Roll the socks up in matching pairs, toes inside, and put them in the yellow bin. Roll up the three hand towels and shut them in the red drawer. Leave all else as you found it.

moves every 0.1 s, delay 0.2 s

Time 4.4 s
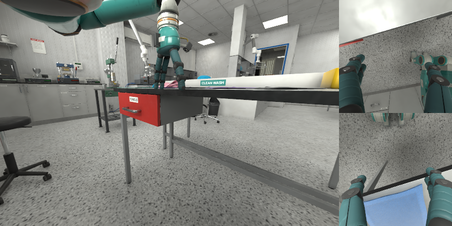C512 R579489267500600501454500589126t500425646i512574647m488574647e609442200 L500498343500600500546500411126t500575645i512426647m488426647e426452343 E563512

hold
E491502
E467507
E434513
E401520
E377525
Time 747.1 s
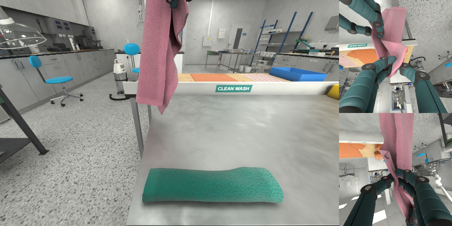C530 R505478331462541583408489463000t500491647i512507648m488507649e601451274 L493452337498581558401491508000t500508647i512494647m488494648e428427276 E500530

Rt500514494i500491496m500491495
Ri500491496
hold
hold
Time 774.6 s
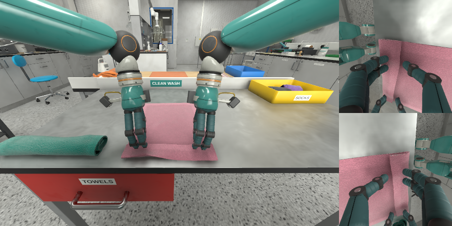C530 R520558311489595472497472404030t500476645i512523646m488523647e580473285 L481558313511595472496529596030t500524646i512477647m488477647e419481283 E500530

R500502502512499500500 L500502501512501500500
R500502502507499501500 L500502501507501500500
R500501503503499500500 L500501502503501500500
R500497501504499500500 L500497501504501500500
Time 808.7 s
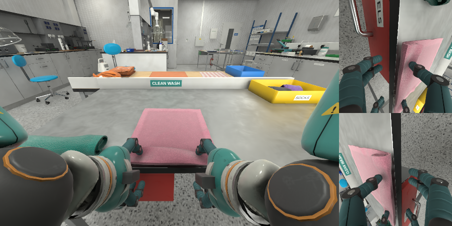C530 R520566293490574566500567425057t500462645i512537647m488537647e573474286 L481566296511575566500434575058t500538645i512463647m488463647e414485281 E500530

hold
R500500497500500500500t500505500i500495500m500495500 L500500497t500495500i500505500m500505500
R500499495501500500500 L500499495501500500500
R500498495502500500500t500505500i500495500m500495500 L500499494502500500500i500505500m500505500
R500498495502500500500t500505500i500495500m500495500 L500499494502500500500t500495500i500506500m500505500
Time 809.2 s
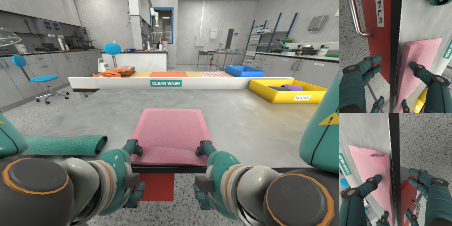C530 R520566293490574567500567426057t500462645i512536647m488536647e573475286 L481566295511574567500433574058t500539645i512464647m488464647e414487281 E500530

R500499496502500500500t500505500i500495500m500495500 L500499495502500500500t500495500i500506500m500505500
R500499497503500500500t500505500i500495500m500495500 L500498496503500500500t500495500i500506500m500505500
R500498498503500500500t500505500i500495500m500495500 L500498497503500501500t500495500i500506500m500505500
R500498499503500500500t500506500i500495500m500495500 L500499498503500500500t500495500i500506500m500505500
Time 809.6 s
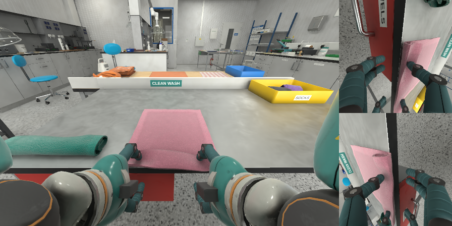C530 R520565291490572569500569428045t500467646i512530647m488530647e572477286 L481566293511572569500431572046t500533646i512471647m488470647e415488280 E500530

R500499500503500500500t500506500i500495500m500495500 L500499500503500500500t500495500i500506500m500505500
R500499500504500500500t500506500i500495500m500495500 L500499501504500500500t500495500i500506500m500505500
R500499500504500500500t500506500i500495500m500495500 L500498501504500500500t500495500i500506500m500505500
R500499501504500500500t500506500i500495500m500495500 L500499501504500500500t500495500i500506500m500505500
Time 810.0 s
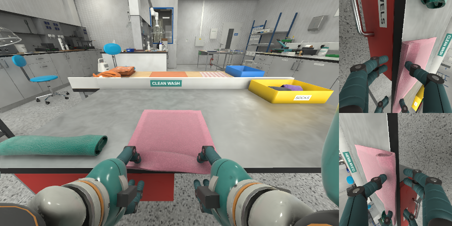C530 R520565291490568572500573431034t500473646i512524647m488524647e571479286 L481565292511568572500427569035t500528646i512477647m488476647e416490280 E500530

R500498501503500500500t500506500i500495500m500495500 L500498501t500495500i500506500m500505500
R500498501t500506500i500495500m500495500 L500498501501500500500t500495500i500506500m500505500
R500497501t500506500i500495500m500495500 L500497501t500494500i500506500m500505500
R500496501t500507499i500495500m500495500 L500497501t500494500m500505500
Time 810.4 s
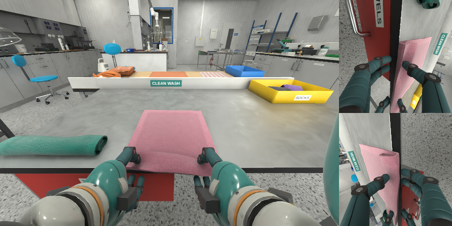C530 R520564291490564576500576435023t500479646i512519647m488519647e570481286 L481564293511564576500424565023t500523646i512484647m488481647e417492280 E500530

R500496501t500507499i500495500m500494500 L500496501t500494500m500505500
R500496501t500502499i500499500m500499500 L500495501t500494500m500505500
R500496500t500505498i500496499m500497499 L500496501t500497500i500502500m500501500
R500497500t500508497i500494498m500494498 L500497501t500496499i500505499m500503499
